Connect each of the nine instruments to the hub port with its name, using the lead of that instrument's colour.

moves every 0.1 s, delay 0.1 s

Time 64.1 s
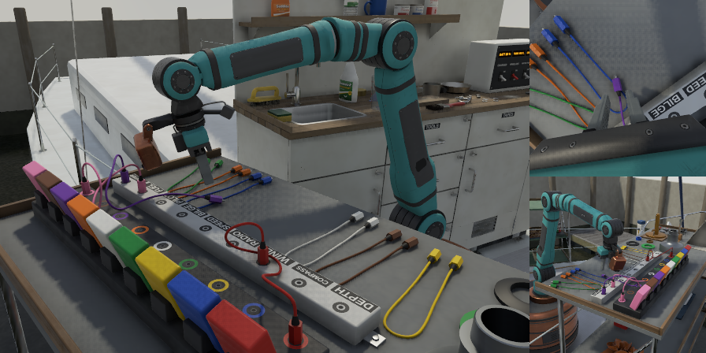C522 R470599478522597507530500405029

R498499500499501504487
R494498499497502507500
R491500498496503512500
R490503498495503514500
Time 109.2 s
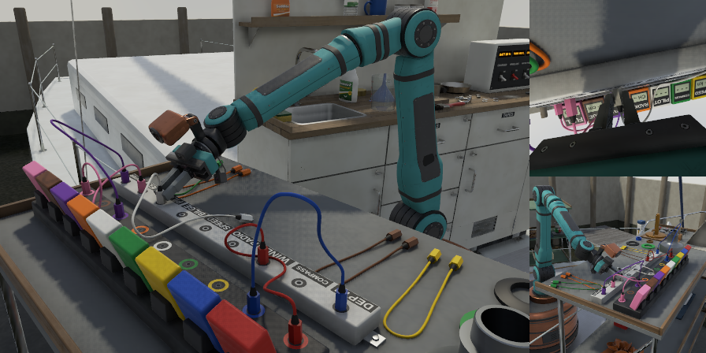C522 R446602463446546430579499439017

R501498500
hold
hold
hold
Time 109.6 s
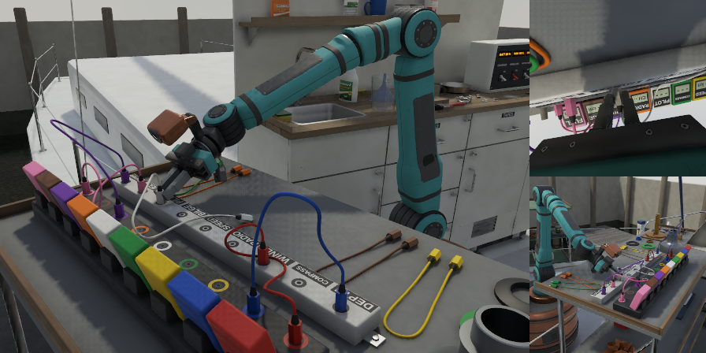C522 R446601463447548430579499439017

R501498500500500500512
hold
hold
hold
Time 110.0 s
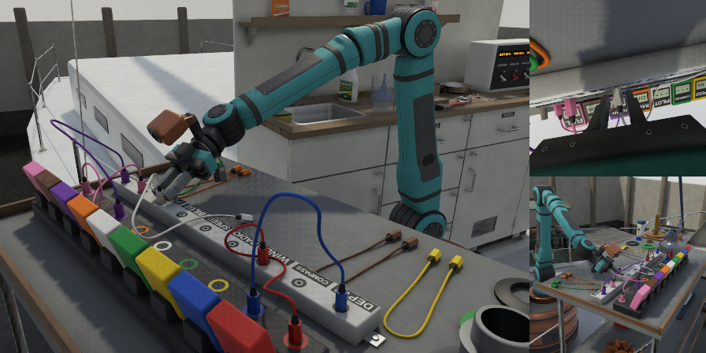C522 R446601463447548430579499439029

R502497502
R507491508
R513483515
R523473520501500500500
R531468520502501499500
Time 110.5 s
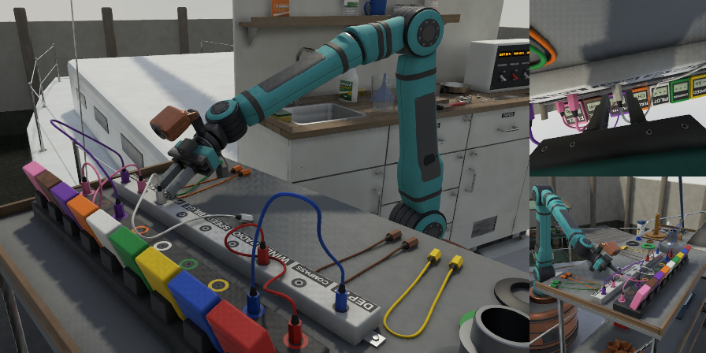C522 R448599465447548430579499439029

R532471512506502495500
R530478502511503491500
R526485494515504488500
R525488491518506486500
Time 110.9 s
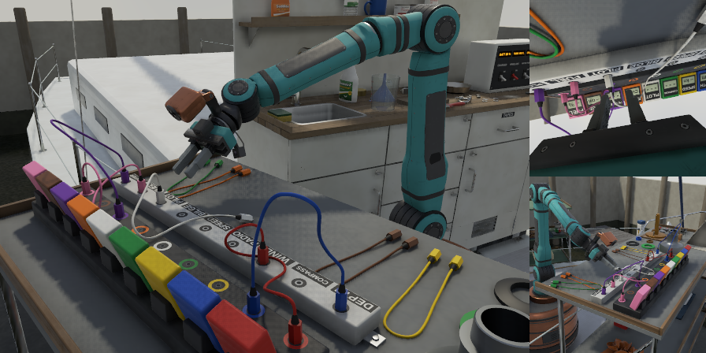C522 R458590469449556435578499437029

R526489490519507484500
R527489490519507484500
R527491490519507483500
R526492489519507483500
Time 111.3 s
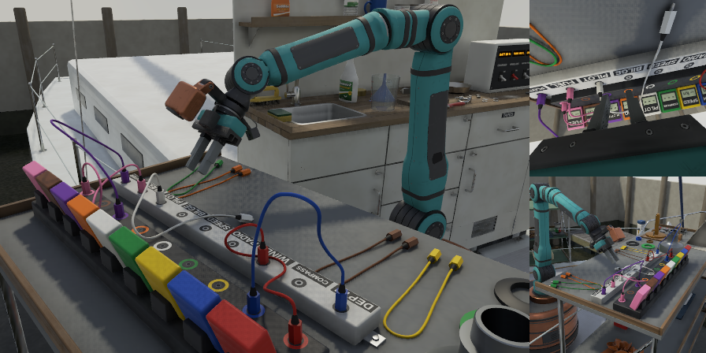C522 R466587465456576452573499432029

R527494489518507482500
R527496488518507482500
R528498487517507482500
R528499487517506481500
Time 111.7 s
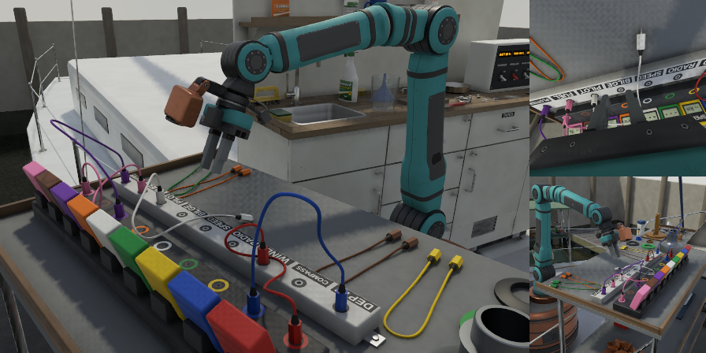C522 R474586461470591472568500426029

R527503487517506481500
R526507487516506480500
R524512488516506480500
R522517489515506480500
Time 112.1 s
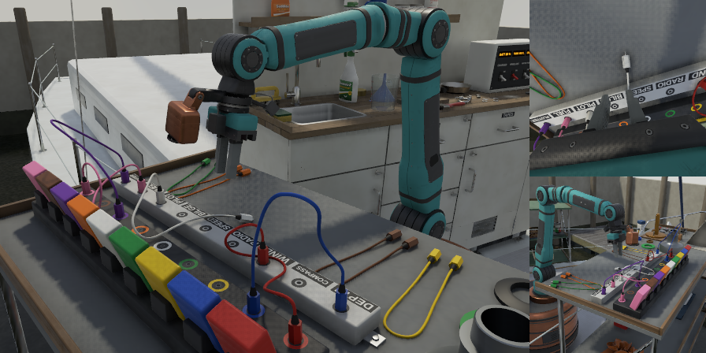C522 R482587457489599492562500422029

R518519492514505481500
R513520494512505482500
R509520496509504486500
R506520498507503490500
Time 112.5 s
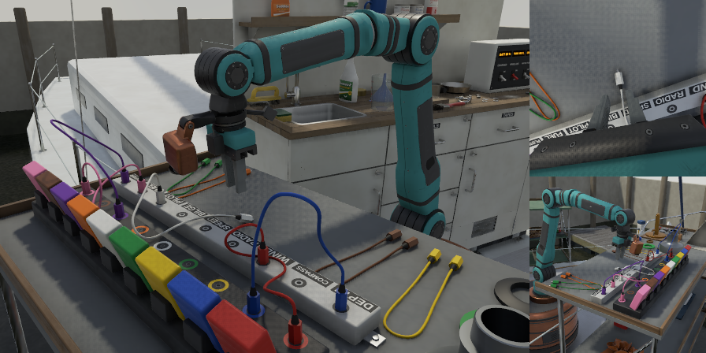C522 R488594454509599507557500418029

R504516499504502494500
R502509500
hold
hold
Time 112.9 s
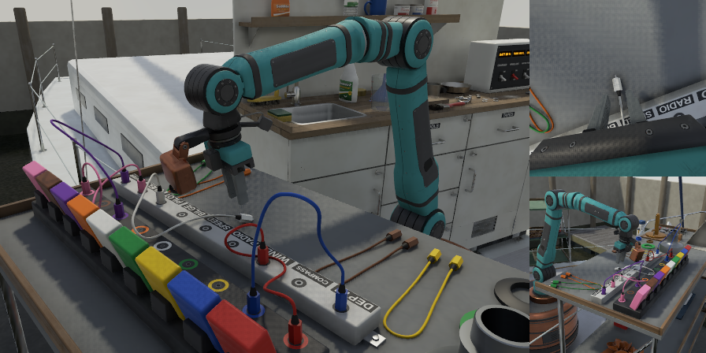C522 R489599454517598511555500417029

hold
R502501501
R504512502
R506524503
R507531504
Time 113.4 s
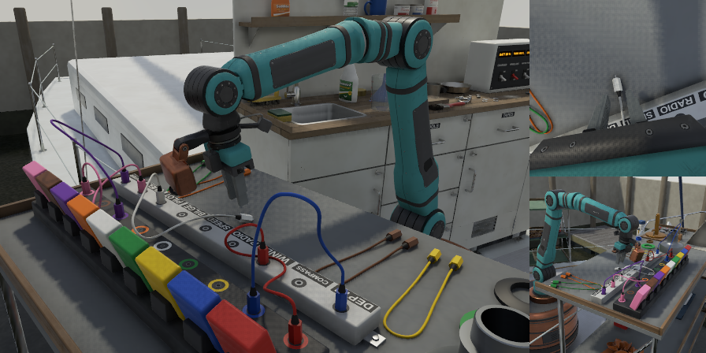C522 R489600454517598511555500417029

R506530504
R505523503
R504515503
R503507501
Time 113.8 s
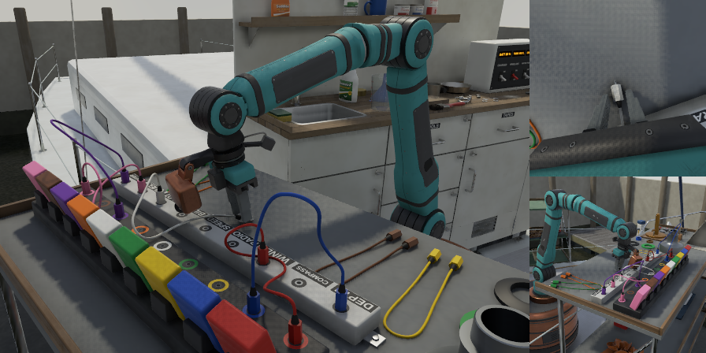C522 R490610455517598512555500417029

R502503501
hold
hold
R501499501500500500471
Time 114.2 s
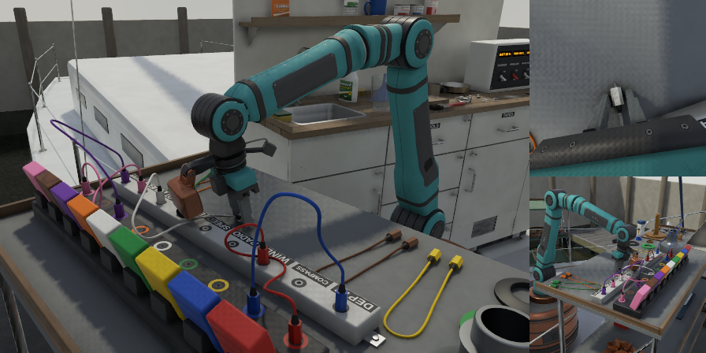C522 R491612455517598511555500417029

hold
hold
hold
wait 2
R501488500
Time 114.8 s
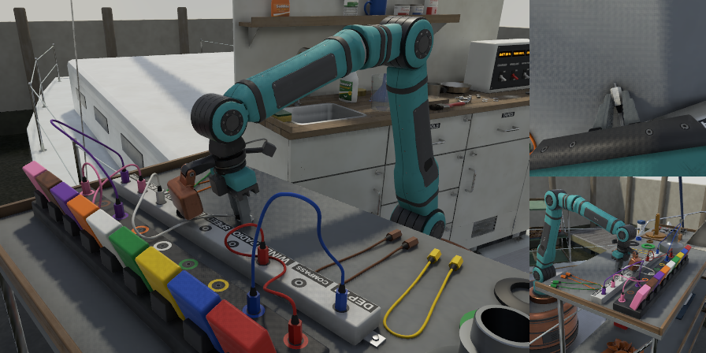C522 R491612455517598511555500417017

R501477499499499502500
R500468499496498506500
R499465498493496511500
R496464497489495515500
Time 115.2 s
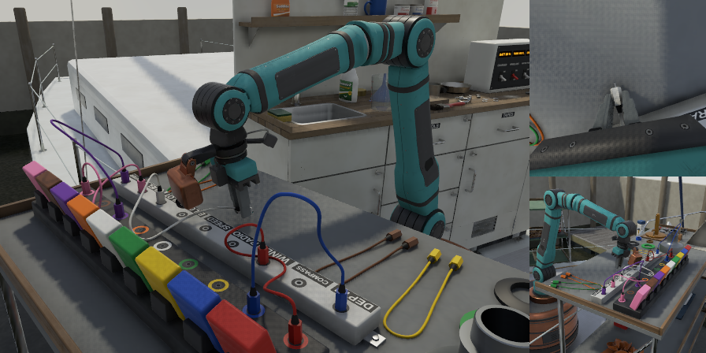C522 R490606455514599510556500417017

R495464495487494517500
R493465493486494518500
R492466492486494519500
R490467490485494519500
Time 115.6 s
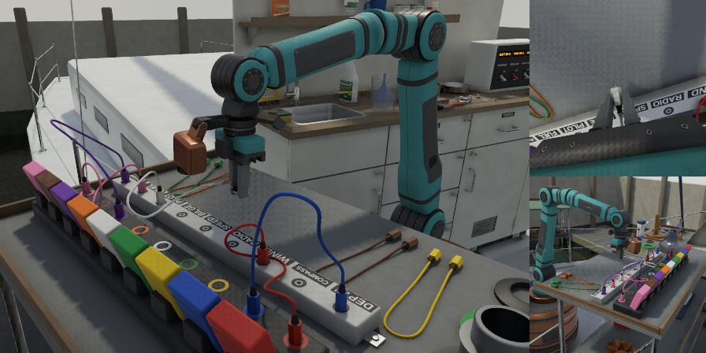C522 R488595453495600496562500421017

R488468488485494518500
R485470486484494518500
R483472484484494518500
R482476482484493518500
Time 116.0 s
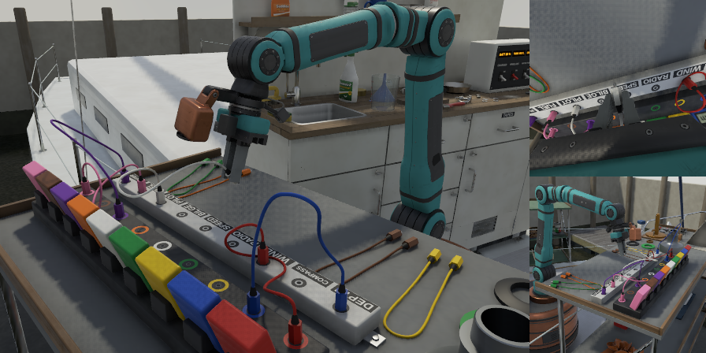C522 R484585449476595479567500426017

R481478480484493517500
R480481478483493517500
R479484476482494516500
R478488474482494516500
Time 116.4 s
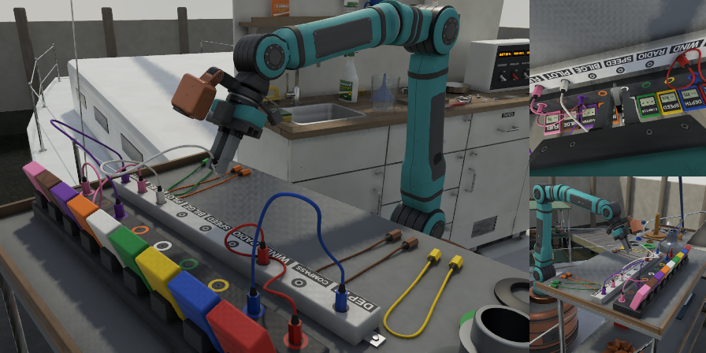C522 R477579442462583460572500431017

R475492471482494516500
R471499466483494515500
R467508461484495514500
R466522459487496511500
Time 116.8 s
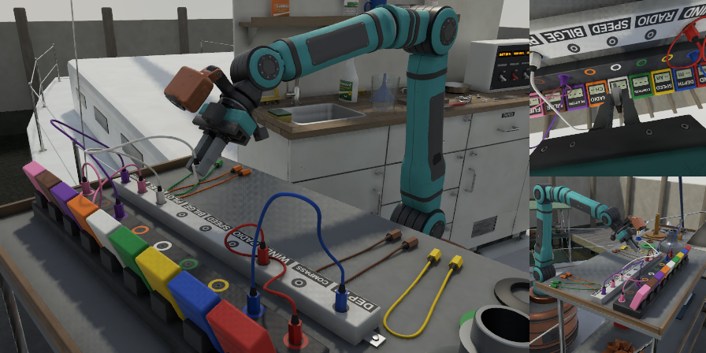C522 R469577432453567442577500436017

R468532461491497508500
R474538468
R481538475
R488533483
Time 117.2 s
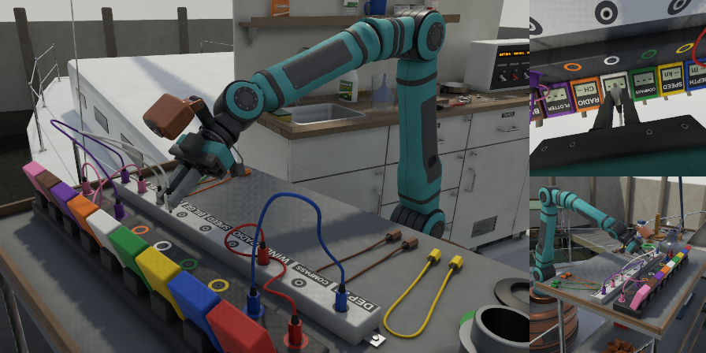C522 R458587420449557435579500439017

R493526489
R497516494
hold
hold
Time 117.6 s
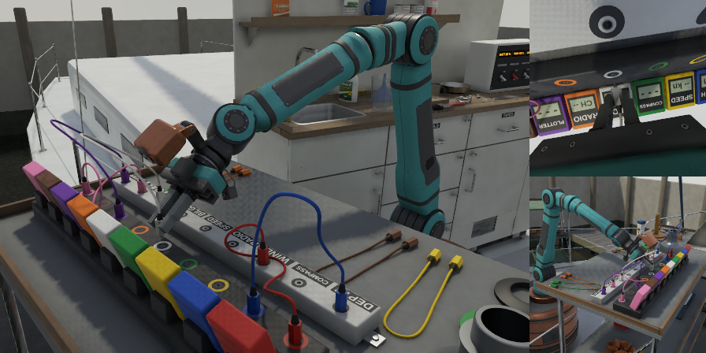C522 R456596416449556435579500439017

hold
R501504500
R501509501
R501512501
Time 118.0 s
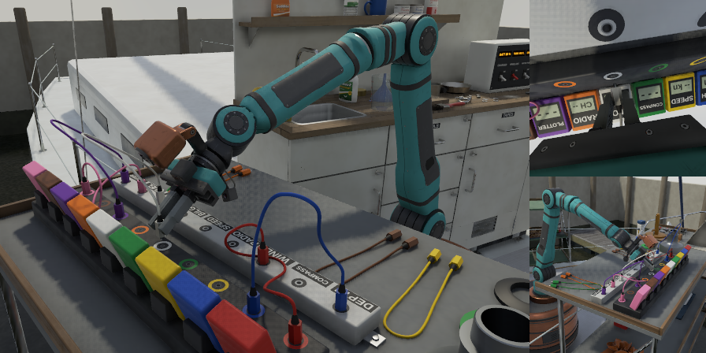C522 R456597416449556435579500439017

R501512501
R501511500
R500512499
R500513499
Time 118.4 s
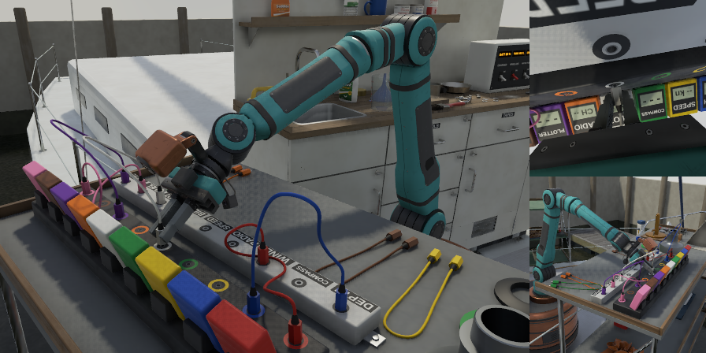C522 R456600416449556435579500439017

R499515498
R499513498
R499511498
R500505499
